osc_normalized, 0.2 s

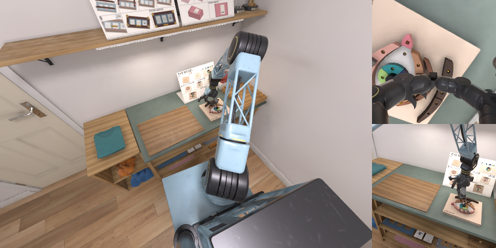R 722 -333 78, 0 0 -100, 86 52 0, 5, tips 0 -16 158, 30 96 176, 0 12 160, -30 94 176. Camera 9 177 903, 55 -21 -81, -36 -93 0

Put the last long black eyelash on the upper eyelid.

[-0.040, -0.290, -0.003, 0.003, 0.005, 0.344, 1.00, 0.000, 0.000, 0.000, 0.000, 0.000, 0.000, 0.000, 0.000, 0.000, 0.000, 0.000, 0.000]
